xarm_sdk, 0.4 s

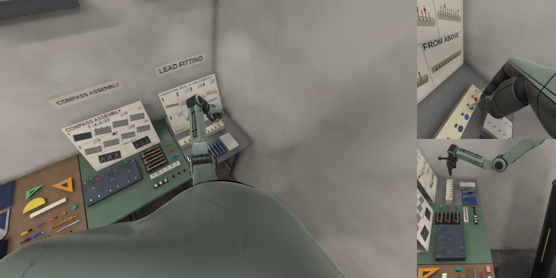R 754 148 931, 1 -8 -100, 77 -63 6, 0, tips 19 45 148, 22 64 150, 8 54 76, -13 52 67. Base. Head 14 56. Camera 99 18 1689, 54 14 -83, 25 -97 0
arm.set_servo_cartesian([753.6, 148.1, 931.2, 176.6, 3.0, 50.5])
arm.set_gripper_position(0)
arm.move_thumb(19.2, 45.1, 148.2)
arm.move_index(22.1, 63.8, 150.4)
arm.move_middle(8.1, 53.6, 75.9)
arm.move_ring(-13.4, 52.1, 67.2)
base.move(0.0, 0.0, 0.0)
head.move(14.3, 56.2)

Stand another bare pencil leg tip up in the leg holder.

arm.set_servo_cartesian([766.1, 139.5, 925.9, 176.2, 3.5, 38.7])
arm.move_thumb(20.3, 54.5, 145.0)
arm.move_index(24.1, 54.3, 146.4)
arm.move_middle(7.9, 53.8, 76.4)
arm.move_ring(-13.4, 52.2, 67.2)
base.move(0.3, 0.0, 0.0)
